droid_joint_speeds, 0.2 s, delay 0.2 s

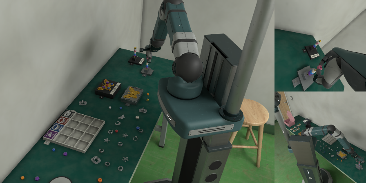R joints 97 64 85 -9 0, -6 -658 90, -1 -6 -100, -12 -99 6, 5, tips 17 31 107, 18 58 109, 7 43 71. Torso joints 777. Base. Camera 540 905 1083, -24 -76 -60, -96 26 6

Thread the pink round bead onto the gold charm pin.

[0.00, 0.11, -0.07, -0.04, 0.00, 0.96, 0.000, 0.000, 0.000, 0.000, 0.000, 0.000, 0.000, 0.000, 0.000, 0.000, 0.000, 0.000, 0.00]
